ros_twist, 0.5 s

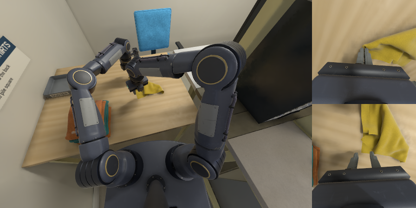R 463 73 75, 21 11 -97, 47 -88 0, 35. L 648 133 38, 0 0 -100, -79 -61 0, 2. Base. Head -5 58. Camera 42 -5 586, 53 -5 -85, -9 -100 0

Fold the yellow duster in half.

right_twist: {linear: {x: 0.004, y: -0.002, z: -0.062}, angular: {x: 0.00, y: 0.00, z: -0.15}}
right_gripper: {position: 0.035}
left_twist: {linear: {x: 0.000, y: 0.000, z: 0.000}, angular: {x: 0.00, y: 0.00, z: 0.00}}
left_gripper: {position: 0.000}
cmd_vel: {linear: {x: 0.000, y: 0.000}, angular: {z: 0.000}}
head: {pan: 0.00, tilt: 0.00}
